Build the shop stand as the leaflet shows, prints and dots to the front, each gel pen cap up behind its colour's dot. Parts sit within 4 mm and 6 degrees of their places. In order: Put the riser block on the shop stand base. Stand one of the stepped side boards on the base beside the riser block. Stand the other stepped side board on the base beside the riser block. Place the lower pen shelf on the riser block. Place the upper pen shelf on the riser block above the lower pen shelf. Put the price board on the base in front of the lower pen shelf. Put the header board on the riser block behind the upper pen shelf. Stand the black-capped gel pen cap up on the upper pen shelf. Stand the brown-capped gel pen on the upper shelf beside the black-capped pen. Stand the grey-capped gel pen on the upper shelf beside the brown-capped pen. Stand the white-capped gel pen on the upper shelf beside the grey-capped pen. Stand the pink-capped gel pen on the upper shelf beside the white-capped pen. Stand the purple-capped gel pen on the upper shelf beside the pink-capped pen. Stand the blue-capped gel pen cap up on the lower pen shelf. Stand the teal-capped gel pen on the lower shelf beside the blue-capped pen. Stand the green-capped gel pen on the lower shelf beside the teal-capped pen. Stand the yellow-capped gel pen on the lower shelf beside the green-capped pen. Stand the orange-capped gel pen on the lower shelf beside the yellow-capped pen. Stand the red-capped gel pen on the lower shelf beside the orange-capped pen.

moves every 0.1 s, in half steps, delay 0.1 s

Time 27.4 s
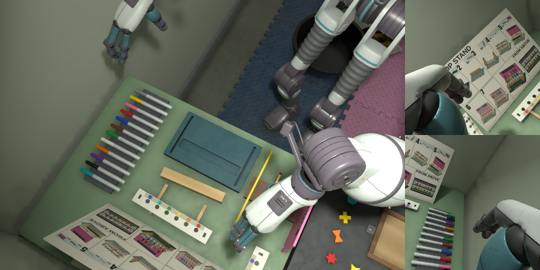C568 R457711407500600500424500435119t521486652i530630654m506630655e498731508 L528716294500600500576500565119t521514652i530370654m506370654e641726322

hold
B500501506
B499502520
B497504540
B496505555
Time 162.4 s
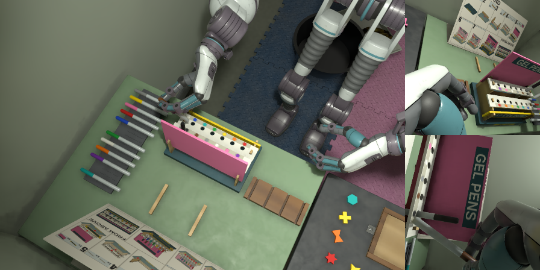C568 R474729372410535473523486404006t522545653i530571654m505571655e538749516 L576746351436547561552468579040t521472653i530412655m506412654e708752409

R559472464503484536500
R555478465502484537500
R548484464499484535500
R537496469498486532500
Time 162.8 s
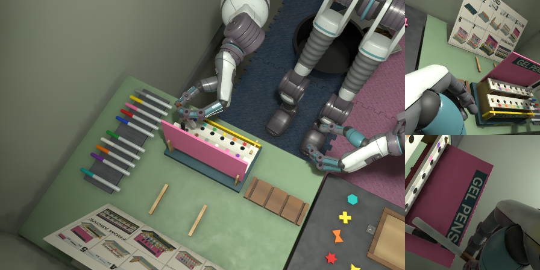C568 R484723365407515465534494406006t522545653i530571654m505571655e540750515 L576746351436547561552468579040t521472653i530412655m506412654e708752409

R528508472497490526500
R521522478495492520500
R514528484495494514500
R508528492498496507500
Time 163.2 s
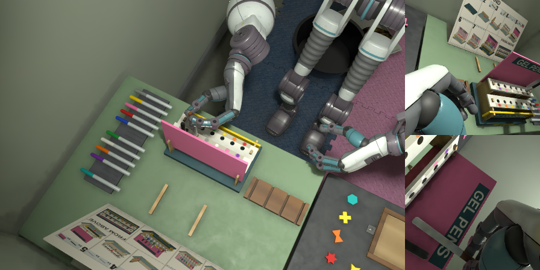C568 R491724359410495458542500409006t522545653i530571654m505571655e545752514 L576746351436547561552468579040t521472653i530412655m506412654e708752409

R501526498
R500516500
hold
R500500500
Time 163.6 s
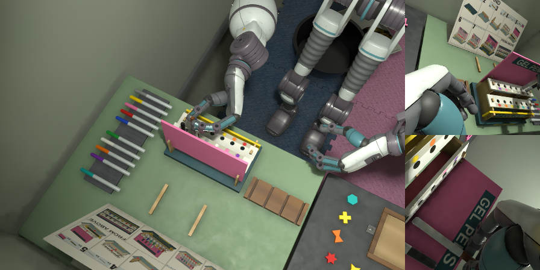C568 R492728358410493457543500410006t522545653i530571654m505571655e550753514 L576746351436547561552468579040t521472653i530412655m506412654e708752409

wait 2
R499502502501500504500
R499504502502500508500
R499506502504500507500
R498506501
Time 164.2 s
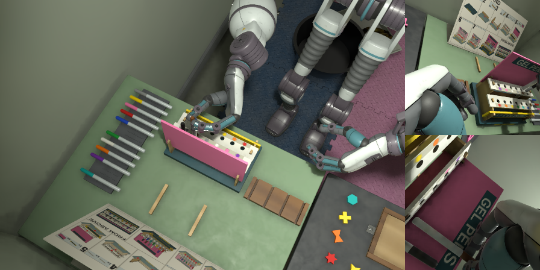C568 R492728358410491457543502410006t522545653i530571654m505571655e550753514 L576746351436547561552468579040t521472653i530412655m506412654e708752409

R498508501501500502500t501523491
R500510500
R500510500
R500510500
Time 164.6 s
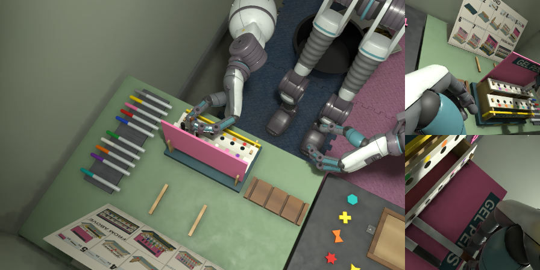C568 R491730358410490457543504410006t522545653i530571654m505571655e551753515 L576746351436547561552468579040t521472653i530412655m506412654e708752409

R500510500
R500508500
hold
hold
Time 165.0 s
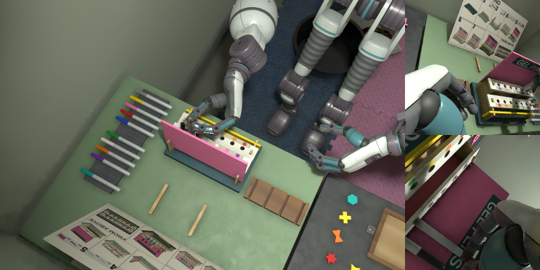C568 R491732358410490457543504410006t522545653i530571654m505571655e553754515 L576746351436547561552468579040t521472653i530412655m506412654e708752409

hold
R501512502
R502524501
R502538501
R500542500
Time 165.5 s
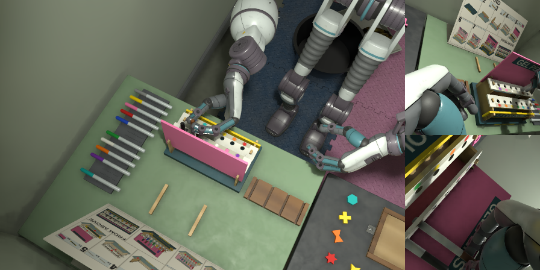C568 R492734358411490456543504410006t522545653i530571654m505571655e555754515 L576746351436547561552468579040t521472653i530412655m506412654e708752409

R498544501
R500540500
R500532500
R500522500
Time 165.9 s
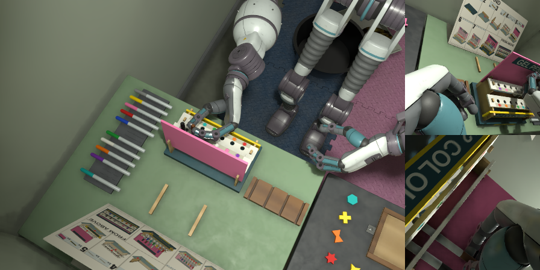C568 R492742358411490456543504410006t522545653i530571654m505571655e562755514 L576746351436547561552468579040t521472653i530412655m506412654e708752409

R500510500
R500504500
hold
hold
hold
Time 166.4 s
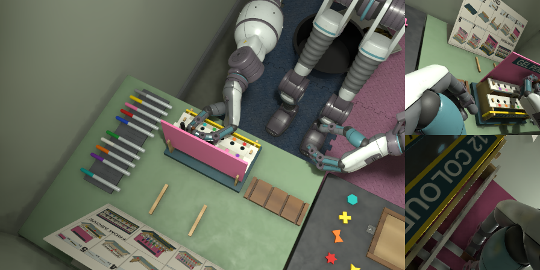C568 R492746358411490456543504410006t522545653i530571654m505571655e565756513 L576746351436547561552468579040t521472653i530412655m506412654e708752409

Rt501511496i499492497m501496498
Rt499500500i500499500m500499500
Rt500499500i500501500m500501500
hold
Ri500501500m500501500
Rt500500499i500501500m500501500
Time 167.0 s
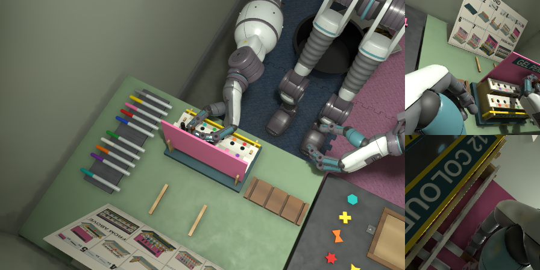C568 R492746358411490456543504410010t522542653i530573655m505572655e565756513 L576746351436547561552468579040t521472653i530412655m506412654e708752409

Rt500496500i500505500m500506500
Rt500493500i500507500m500508500
Ri500505500m500505500
R502500499t500498500i500502500
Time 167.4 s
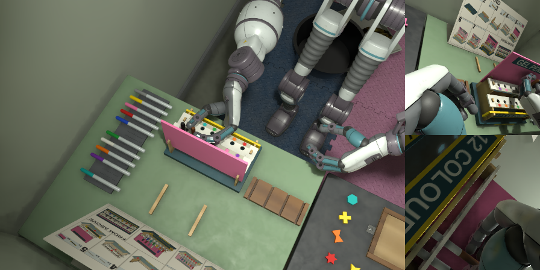C568 R492746358411490456543504410021t521537653i530579655m505579655e565756513 L576746351436547561552468579040t521472653i530412655m506412654e708752409

R510498506
R522496511
R533492516499500498500
R536488517499502496500
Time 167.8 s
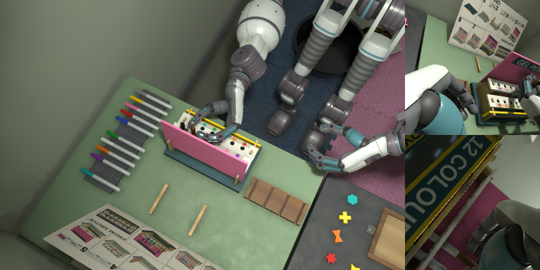C568 R493745359411490456543504410023t522536653i530579655m505579655e567755514 L576746351436547561552468579040t521472653i530412655m506412654e708752409

R523482515499504490500
R504476507498506484500
R487468497496508476500
R478462494496510470500
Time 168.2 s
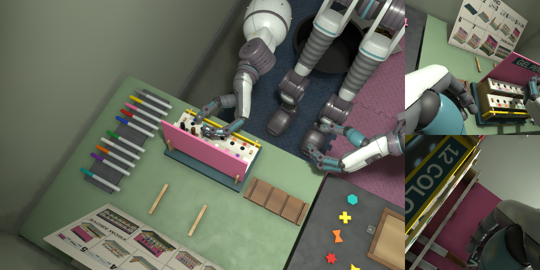C568 R498741362409497459541499409023t522536653i530579655m505579655e569755517 L576746351436547561552468579040t521472653i530412655m506412654e708752409

R473454491495510466500
R469452492495510464500
R467452492495512464500
R467452492497512464500
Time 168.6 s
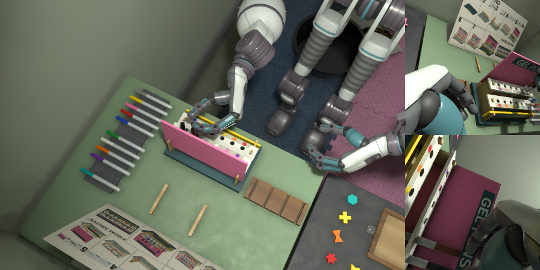C568 R493734361408515465534488407023t522536653i530579655m505579655e559756511 L576746351436547561552468579040t521472653i530412655m506412654e708752409

R467454494496512462500
R468458496496512462500
R468468502494512462500
R467474507494510462500
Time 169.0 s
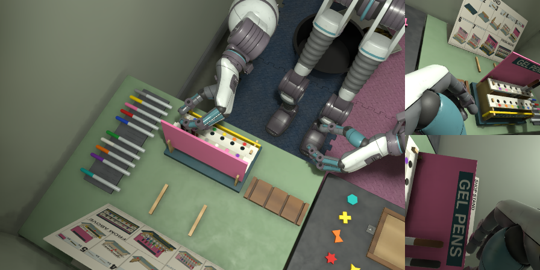C568 R485725360413540472520477405023t521536653i530579655m505579655e551757500 L576746351436547561552468579040t521472653i530412655m506412654e708752409

R464484514496510462500e483504459
R464494520496510462500
R465514530494510462500
R463528541494510462500
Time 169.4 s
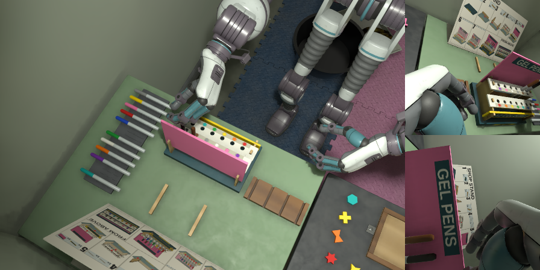C568 R480724363423559475508470405023t521536653i530579655m505579655e547758492 L576746351436547561552468579040t521472653i530412655m506412654e708752409

R464548553494508462500
R466562559494506462500
R468570560492506463500
R471568555490508463500
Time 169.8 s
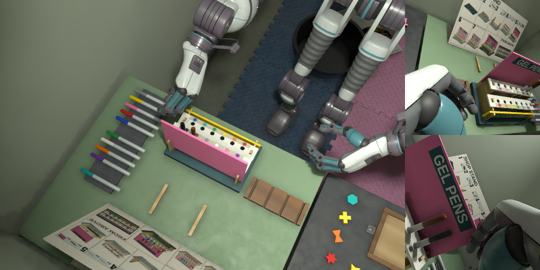C568 R473735374442578476492465407023t521536653i530579655m505579655e547757499 L576746351436547561552468579040t521472653i530412655m506412654e708752409

R477564547488510464500e529498538
R482562542488510464500e531500529
R485558535487510466500e528500521
R485554531487510466500e527498518
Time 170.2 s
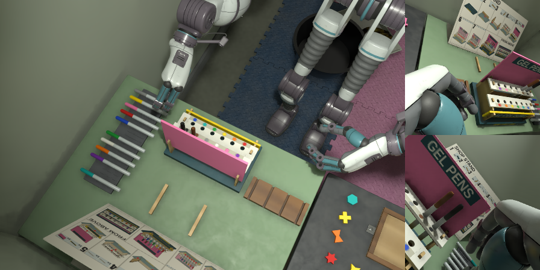C568 R470749384462588472477461411023t521536653i530579655m505579655e552756508 L576746351436547561552468579040t521472653i530412655m506412654e708752409

R490554525486510464500e528500511
R495554520486510464500e526502505
R500556515489510466500e523504500
R501552510492508469500e519504495
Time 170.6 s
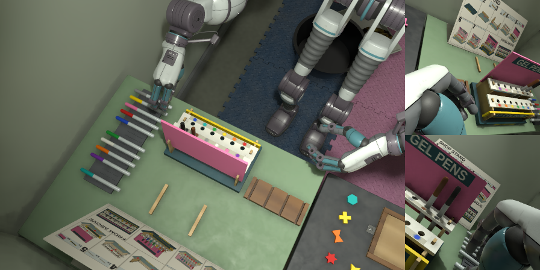C568 R469758388480592465463460416023t521536653i530579655m505579655e557756511 L576746351436547561552468579040t521472653i530412655m506412654e708752409

R503546503492508471500e516504492
R506544500493506475500e514504490
R508536498495504481500
R505526497498504484500
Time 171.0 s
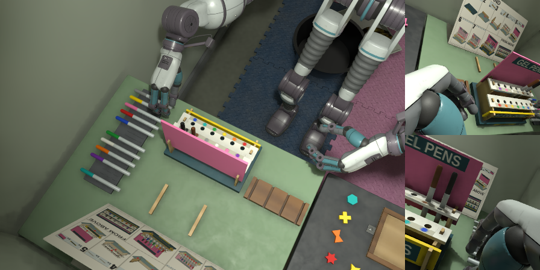C568 R470768389497592460451464421023t521536653i530579655m505579655e561756509 L576746351436547561552468579040t521472653i530412655m506412654e708752409

R503514497
hold
R500500500500500500500
hold
hold
